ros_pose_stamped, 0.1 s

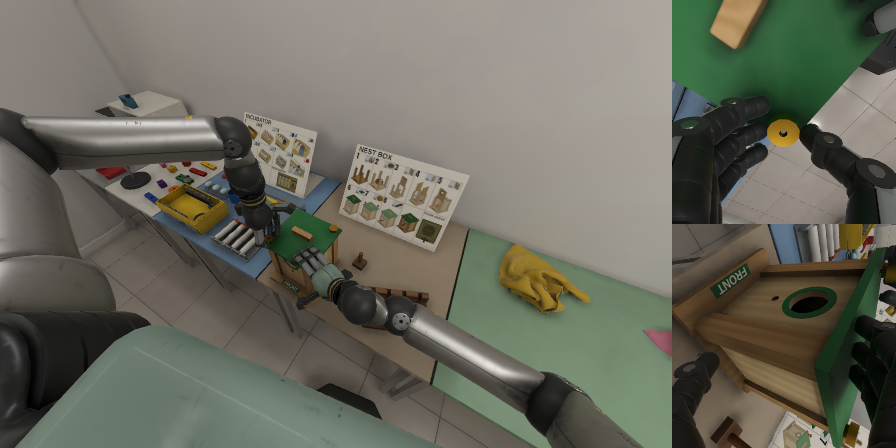R 419 206 143, 44 69 -57, 31 48 82, 109, tips 0 -64 145, 23 63 147, 0 63 147, -23 63 147. L 448 352 206, 1 0 -100, -95 -32 -1, 25, tips 0 22 145, 23 -20 147, 0 -21 147, -23 -20 146. Base. Head 20 48. Camera 126 27 730, 63 22 -75, 34 -94 0
right_pose: {position: {x: 0.4192, y: 0.2060, z: 0.1426}, orientation: {x: 0.247, y: 0.852, z: 0.444, w: 0.129}}
right_gripper: {position: 0.1093}
right_thumb: {thumb_x: 0.0000, thumb_y: -0.0641, thumb_z: 0.1446}
right_index: {index_x: 0.0230, index_y: 0.0630, index_z: 0.1466}
right_middle: {middle_x: 0.0000, middle_y: 0.0630, middle_z: 0.1465}
right_ring: {ring_x: -0.0230, ring_y: 0.0630, ring_z: 0.1465}
left_pose: {position: {x: 0.4475, y: 0.3524, z: 0.2056}, orientation: {x: -0.811, y: 0.585, z: -0.003, w: 0.004}}
left_gripper: {position: 0.0250}
left_thumb: {thumb_x: 0.0000, thumb_y: 0.0218, thumb_z: 0.1447}
left_index: {index_x: 0.0230, index_y: -0.0202, index_z: 0.1466}
left_middle: {middle_x: 0.0000, middle_y: -0.0209, middle_z: 0.1467}
left_ring: {ring_x: -0.0230, ring_y: -0.0205, ring_z: 0.1463}
base: {forward: 0.0000, left: 0.0000, turn_left: 0.000}
head: {pan: 0.342, tilt: 0.842}

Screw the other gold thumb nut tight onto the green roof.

right_pose: {position: {x: 0.4183, y: 0.2037, z: 0.1281}, orientation: {x: 0.249, y: 0.862, z: 0.423, w: 0.125}}
right_gripper: {position: 0.0943}
right_thumb: {thumb_x: 0.0000, thumb_y: -0.0643, thumb_z: 0.1445}
right_index: {index_x: 0.0230, index_y: 0.0488, index_z: 0.1495}
right_middle: {middle_x: 0.0000, middle_y: 0.0487, middle_z: 0.1486}
right_ring: {ring_x: -0.0230, ring_y: 0.0482, ring_z: 0.1486}
left_pose: {position: {x: 0.4483, y: 0.3532, z: 0.2045}, orientation: {x: -0.816, y: 0.578, z: -0.003, w: 0.005}}
left_gripper: {position: 0.0069}
left_thumb: {thumb_x: 0.0000, thumb_y: 0.0118, thumb_z: 0.1417}
left_index: {index_x: 0.0230, index_y: -0.0132, index_z: 0.1456}
left_middle: {middle_x: 0.0000, middle_y: -0.0139, middle_z: 0.1457}
left_ring: {ring_x: -0.0230, ring_y: -0.0145, ring_z: 0.1453}
base: {forward: 0.0000, left: 0.0001, turn_left: 0.000}
